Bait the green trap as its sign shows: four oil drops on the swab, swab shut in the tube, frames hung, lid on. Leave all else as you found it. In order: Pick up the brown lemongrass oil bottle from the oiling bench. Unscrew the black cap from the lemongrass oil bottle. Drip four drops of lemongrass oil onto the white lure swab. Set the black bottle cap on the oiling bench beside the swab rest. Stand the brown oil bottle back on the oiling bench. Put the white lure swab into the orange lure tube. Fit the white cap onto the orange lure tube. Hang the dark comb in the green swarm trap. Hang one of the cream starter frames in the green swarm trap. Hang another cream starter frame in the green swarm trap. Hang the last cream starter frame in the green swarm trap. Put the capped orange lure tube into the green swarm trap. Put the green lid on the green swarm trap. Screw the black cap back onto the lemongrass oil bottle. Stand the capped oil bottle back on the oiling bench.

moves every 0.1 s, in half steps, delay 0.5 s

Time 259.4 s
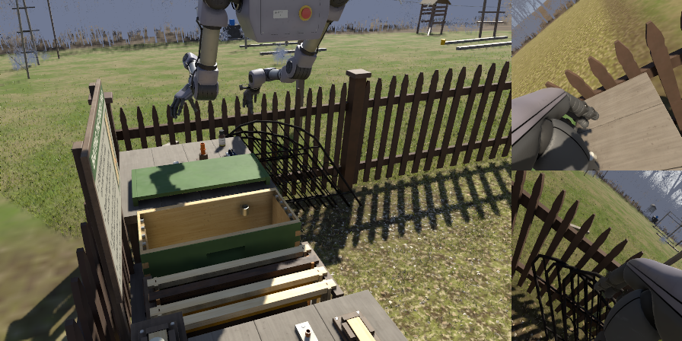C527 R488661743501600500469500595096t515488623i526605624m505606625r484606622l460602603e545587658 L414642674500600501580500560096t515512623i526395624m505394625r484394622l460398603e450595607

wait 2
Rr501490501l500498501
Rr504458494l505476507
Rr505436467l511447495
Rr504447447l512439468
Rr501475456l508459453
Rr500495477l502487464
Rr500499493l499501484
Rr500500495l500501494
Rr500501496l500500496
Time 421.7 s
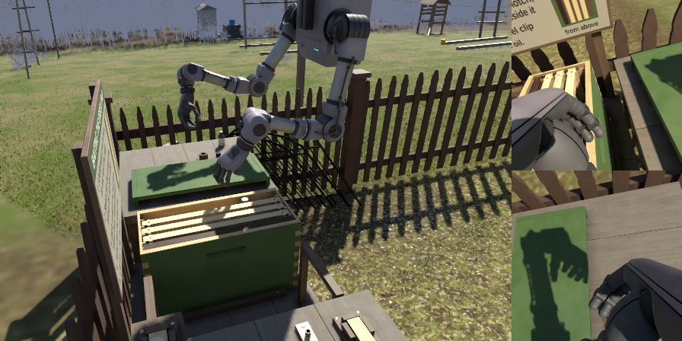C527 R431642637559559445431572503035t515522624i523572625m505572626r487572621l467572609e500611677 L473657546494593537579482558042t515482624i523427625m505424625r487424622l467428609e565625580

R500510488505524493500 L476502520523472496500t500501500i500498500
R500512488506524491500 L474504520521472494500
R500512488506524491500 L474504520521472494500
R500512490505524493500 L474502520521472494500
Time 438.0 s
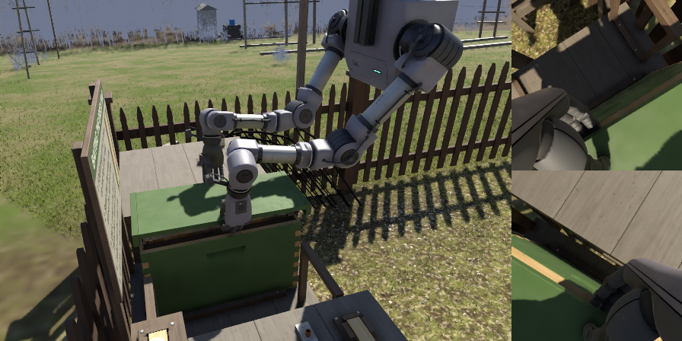C527 R459658532513561422481579558017t517538622i522570626m505569625r487570622l467571609e538610572 L475658482464561570481421559018t515465623i522431625m505433625r487433622l466423610e563609498

R494512499499500504500t500503499 L494512499t501497499l500499500
R496514499499500504500 L496516499497500504500t501498499i500505499m500502499l500498500
R496516497t501504499 L494518497
R494516497 L494518497t500498500
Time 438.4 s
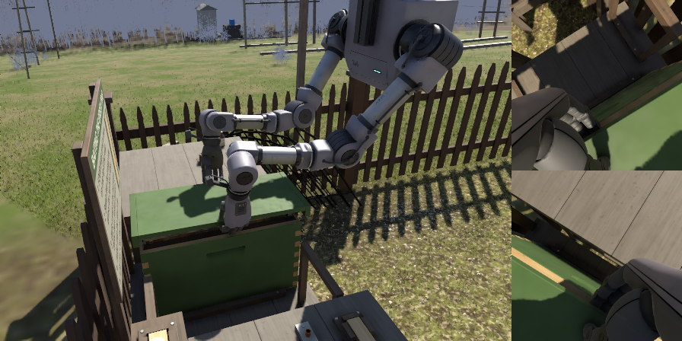C527 R458659532513561422480579558017t517538622i523570626m505569625r487571622l467571609e538610573 L475660483463560571482421558018t515465623i522431625m505433625r487433622l465421610e563610498

R490514498503500496500 L492514497501500496500t500495499i499507499m500503499l500499500
R490512498503500494500l499499500 L492510497501500492500t501492498i499508498m500504499
R492508499503500494500i500493499m500496498l499499500 L492506497l500499500
Rt501503499l499499500 L496502499501500496500t501494499i499507499l500499500
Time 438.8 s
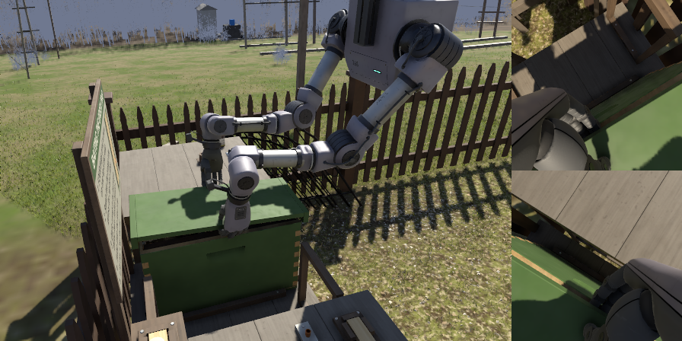C527 R458663532512560421478579557016t516538622i522570626m505569625r487571622l467571609e539610573 L474664483461560570484421559019t515466623i522431625m505433625r487433622l465420610e564610498

R498498502502502498500t500502499i500493499l499499500 Lt501496499i500506499m500502499l500499500
Rl499499500 L500500502t500497499i500505499l500499500
Rl499499500 Lt500499499i500504499m500501499r500503499l500498500
Rl499499500 Lt500501500i500503499
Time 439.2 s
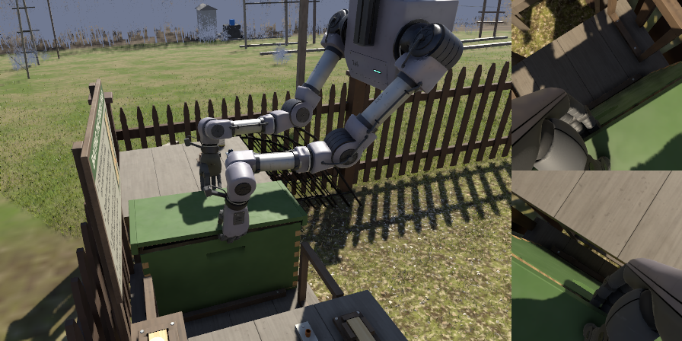C527 R457666531514561422480579558016t517538622i523570626m505569625r487571622l467570609e535608573 L473667482463560571482421558018t515465623i522432625m505434625r487433622l465419610e562608496

Rt501504499l499499500
R500498500l499499500 Lt500496499i500504499m500501500l500499500
Rt501505498l499499500 Lr500502499
Rl499499500 L500500500500498498500t500499500i500501500m500501500r500501500
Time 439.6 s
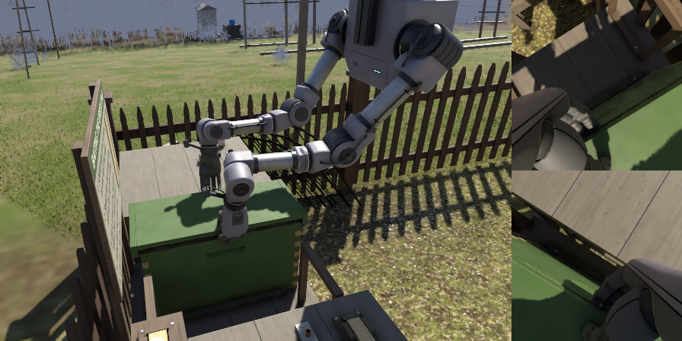C527 R456667531514561422481579559017t516538622i522570626m505569625r487571622l467570609e535608573 L473667482464561571481421558018t515466623i522432625m505434625r487433622l464417610e561608496

Rt501504499l499499500 Lt500501500i500499500m500499500r500499500
Rl499499500 L500498498t500502500
Ri500493498l499499500 L501498494t500502500i500499500m500498500r500499500l500499500
Ri500493498l499499500 L504500489t500502500l500498500
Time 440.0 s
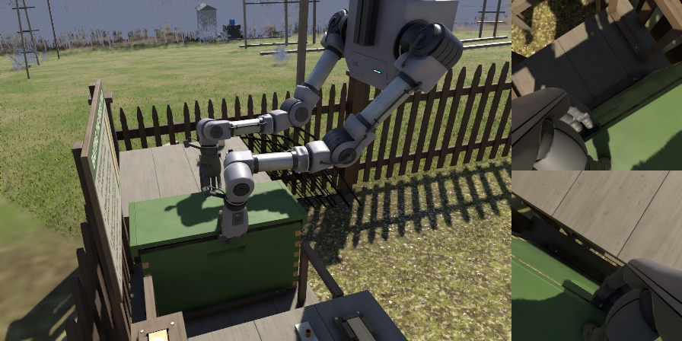C527 R457667531514561422481579559017t517538622i522570626m505569625r487571622l467570609e535608573 L473667482464561571481421558019t515466623i522432625m505434625r487433622l464415610e561608496

R498500502t500503499i500495499m500497499r500499500l499500500 L504498487m500498499r500500499l500499500
R497500504500500502500t500501500i500499500m500499500 L502498488498500500500t500501500l500501500
R497500506t500500499i500501500m500501500r500501500 L502500490m500499499l501502500
R495502507t500499500i500501500l500501500 L502502490l501502500
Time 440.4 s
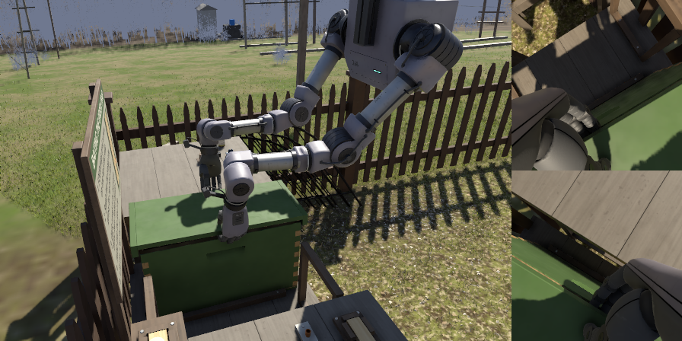C527 R457667531514561422481579559016t517538622i522569626m505569625r487571622l467570609e535608573 L473667482464561571480421558022t515468623i523429625m505433625r487431623l464415610e561608496

R494506509t500499500m500501500r500501500l500502500 L502504488l500502500
R496508510t500498500i500501500m500502500r500502500 L502506488l501503500
R496512510i500502500m500504500r500503500l500502500 L502508490t500502500i500497499m500496500r500499500l500501500
R498516512t500496500i501506500m500508500r499508500l499504500 L503512494t500503500i500495500m500496500r500498500
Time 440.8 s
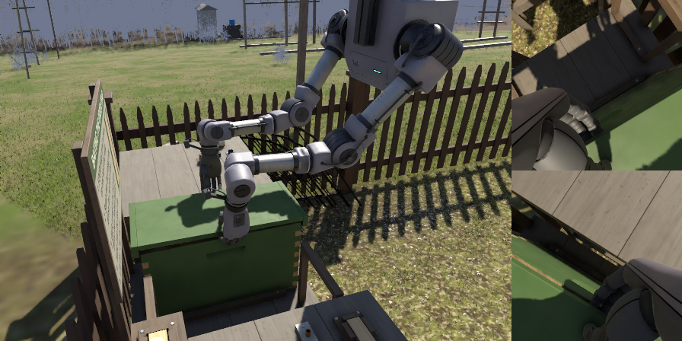C527 R457667531514561422481579558018t516537622i523571626m505570626r487571623l467570609e535608573 L474667480464561570480421558024t515469623i523429626m505431625r487430622l464415610e561608495

R500520512i501509501m500509501r499509500l500502500 L503516494t500505501i500497500m500498501r500496500
R500518514i501510500m500510501r499511501 L506512489t500506501i500500501
R498504514t500496501i500502500m500502500r500501500l500499500 L506500487t500506501l500501500
R498486512t499493502i500497499m500498500r500496500 L504484489i500501500
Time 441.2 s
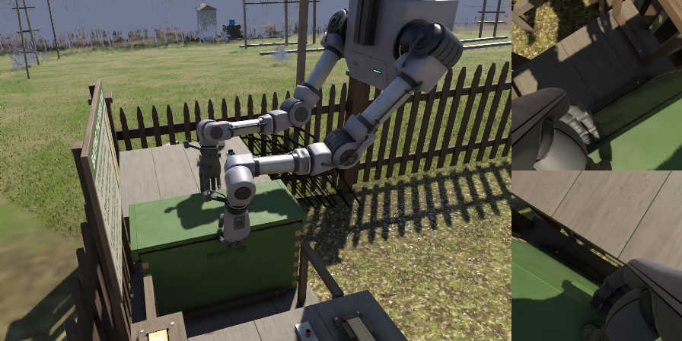C527 R456668532513561422481579558018t516536622i522569625m505568624r487570622l467572609e534608574 L474669478464561570480421558025t515470623i523430625m505430624r487431622l465418610e561608493

R501476506t499492502i500495500m500495500r501494500 L503474496l500502499
R503480492t499493502 L499482508t501502500r500501500l500502499
R507492483t500495501 L495494517l501502500
R507500483 L495498519l500502500
